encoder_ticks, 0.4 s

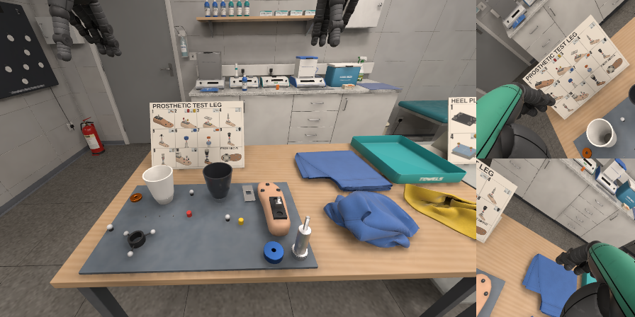R joints 132 19 -81 56 -97 95 -144, 601 -107 1296, 0 0 -100, 100 0 0, 96, tips 15 -12 123, 21 106 124, 4 106 125, -13 107 122, -28 104 102. L joints 111 47 -43 81 67 -114 23, 523 313 1284, 0 0 -100, -100 0 0, 96, tips 15 12 123, 21 -106 124, 4 -106 125, -13 -107 122, -28 -104 102. Torso joints 222. Base. Head 6 23. Camera 159 11 1295, 85 10 -52, 11 -99 -2
3554,2270,1130,2685,943,3130,409,96,15,-12,123,21,106,124,4,106,125,-13,107,122,-28,104,102,3312,2578,1555,2968,2814,756,2305,96,15,12,123,21,-106,124,4,-106,125,-13,-107,122,-28,-104,102,222,0,0,2048,2119,2309

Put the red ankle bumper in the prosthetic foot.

3555,2266,1129,2682,943,3131,409,96,15,-12,123,21,106,124,4,106,125,-13,107,122,-28,104,102,3311,2581,1556,2967,2815,756,2303,96,15,12,123,21,-106,124,4,-106,125,-13,-107,122,-28,-104,102,222,64,-76,2092,2119,2309
